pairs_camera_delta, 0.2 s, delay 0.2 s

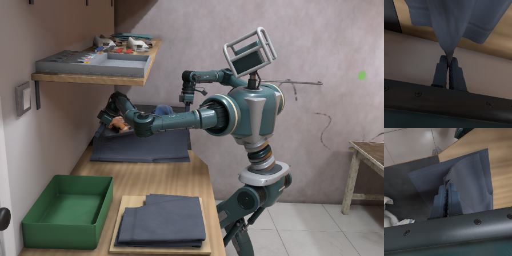R -26 -57 1895, -6 98 17, 9 17 -98, 4. L -458 30 1768, -55 81 23, 7 31 -95, 6. Base. Camera 1516, 6 -95 -31

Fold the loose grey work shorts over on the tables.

R: position x=+2 y=-5 z=-31 rotation rx=+0.1 ry=+0.0 rz=-0.1 grip=+1 | L: position x=+2 y=-4 z=-16 rotation rx=-0.6 ry=-0.7 rz=-0.3 grip=+1 | base forward=+0 left=+0 turn_left=+0.0
